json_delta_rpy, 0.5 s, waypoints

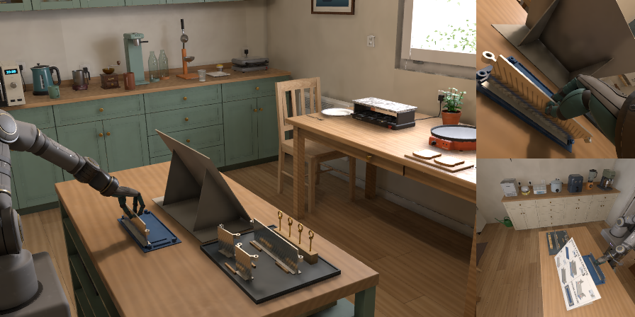R 451 306 68, 11 -2 -99, 99 -8 11, 3, tips 12 29 105, 18 44 106, 3 47 105. Base. Camera 66 -1125 716, 45 84 -31, 87 -48 -4

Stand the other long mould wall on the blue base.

{"arm": {"position": {"x": -0.1, "y": 0.0, "z": -0.4}, "grip": 0.40, "thumb": {"thumb_x": 0.5, "thumb_y": -12.5, "thumb_z": -0.1}, "index": {"index_x": -0.1, "index_y": 19.5, "index_z": -0.5}, "middle": {"middle_x": 0.0, "middle_y": 13.9, "middle_z": 0.0}}, "base": {"forward": 0.2, "left": 0.2, "turn_left": 0.0}}
